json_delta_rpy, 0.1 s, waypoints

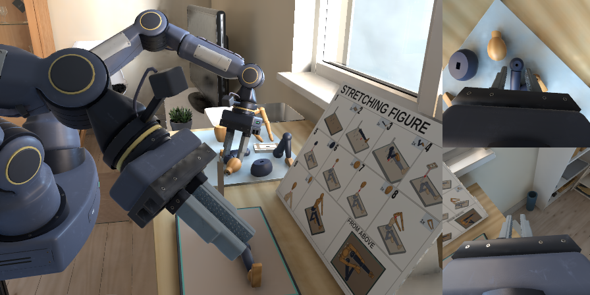R 393 -567 229, 65 -45 -61, -58 -82 -1, 17. L 541 95 27, -29 -22 -93, -60 80 0, 39. Base. Camera 317 -891 462, 18 91 -38, 98 -20 -2

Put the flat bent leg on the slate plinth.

{"right": {"position": {"x": 0.0, "y": -0.3, "z": 0.5}}, "left": {"position": {"x": 0.2, "y": 0.0, "z": 0.9}, "rotation": {"roll": 0.0, "pitch": 0.0, "yaw": 0.4}, "grip": 0.12}, "base": {"forward": 0.2, "left": 0.2, "turn_left": 0.0}}
